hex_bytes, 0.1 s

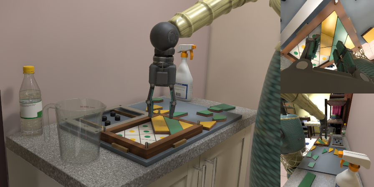R 73 255 867, 0 100 -1, 99 0 -12, 51. Camera 339, 1 23 97, 100 -3 0

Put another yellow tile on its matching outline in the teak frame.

91F7C47FB8008168E68BA
